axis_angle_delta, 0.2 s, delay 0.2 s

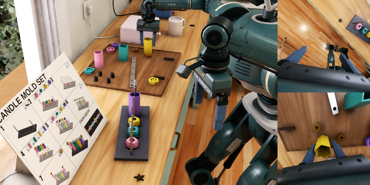R 269 -621 59, 0 0 -100, 92 -39 0, 52. L 380 336 284, 0 0 -100, 0 -100 0, 110. Base. Camera 733 1017 786, -21 -83 -51, -97 24 0

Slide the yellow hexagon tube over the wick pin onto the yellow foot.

right gripper: 2.9
